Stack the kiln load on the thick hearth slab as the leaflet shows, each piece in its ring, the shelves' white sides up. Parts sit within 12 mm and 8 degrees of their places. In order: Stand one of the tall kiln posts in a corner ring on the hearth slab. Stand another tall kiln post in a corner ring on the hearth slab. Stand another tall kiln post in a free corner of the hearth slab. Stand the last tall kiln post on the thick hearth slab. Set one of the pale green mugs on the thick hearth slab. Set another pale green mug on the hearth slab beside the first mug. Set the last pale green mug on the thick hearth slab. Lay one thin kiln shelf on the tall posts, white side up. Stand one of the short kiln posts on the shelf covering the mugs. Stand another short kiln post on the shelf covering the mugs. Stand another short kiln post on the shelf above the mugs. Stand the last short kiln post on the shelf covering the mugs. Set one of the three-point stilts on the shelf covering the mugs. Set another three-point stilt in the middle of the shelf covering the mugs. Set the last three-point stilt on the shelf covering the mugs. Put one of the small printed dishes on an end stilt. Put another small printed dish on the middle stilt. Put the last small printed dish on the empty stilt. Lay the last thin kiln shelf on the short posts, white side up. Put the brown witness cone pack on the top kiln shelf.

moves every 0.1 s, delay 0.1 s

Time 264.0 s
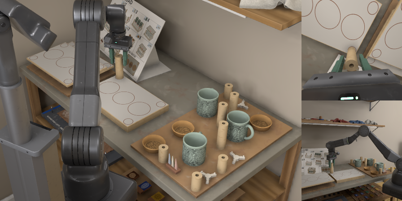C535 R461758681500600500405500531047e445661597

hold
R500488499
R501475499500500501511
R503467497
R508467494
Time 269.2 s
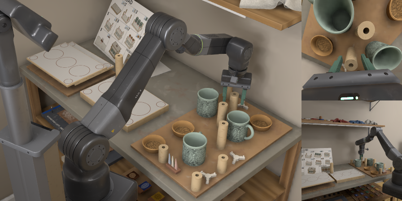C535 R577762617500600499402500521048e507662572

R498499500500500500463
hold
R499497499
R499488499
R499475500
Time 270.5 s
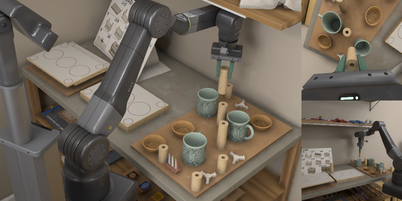C535 R563734621500600500402500521033e493647566

R448502512
R448502512500499500500
R448502511500498500500
R448501511500498500500
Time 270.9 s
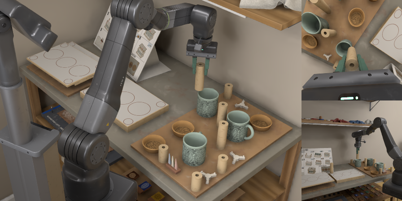C535 R541734626500600499402500518033e481640565

R448501512501498501500
R448502512500498501500
R448502511500498500500
R448502511500498500500
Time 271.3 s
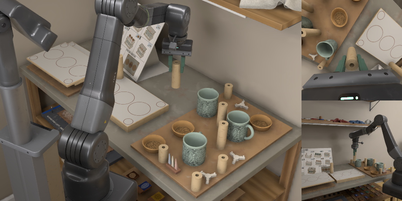C535 R518735631500600500401500515033e469636564

R448501511501498500500
R449502512500498501500
R449502512500498501500
R449502512500498500500
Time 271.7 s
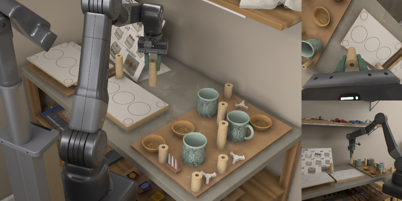C535 R495737637500600500401500512033e459634564

R449501511501498500500
R449501510
R449501511500498501500
R449502511
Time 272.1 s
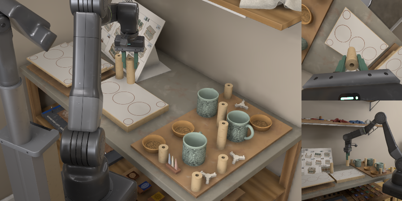C535 R473738642500600500400500510033e450634564

R449502511500498500500
R449502511
R449504511500499501500
R451507511500498501500
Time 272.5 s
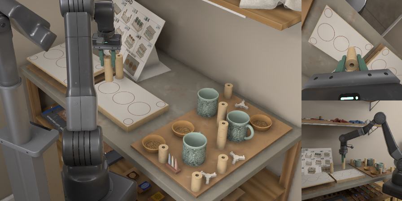C535 R450739647501600500400501507033e441635567

R457514509
R464522507
R478524504
R491520501
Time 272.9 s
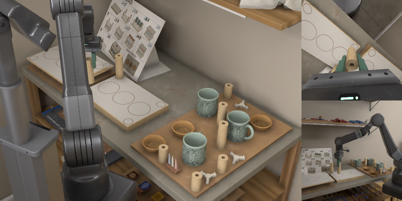C535 R431746652500600499400500505033e432640573

R499510499
R501502498
hold
hold
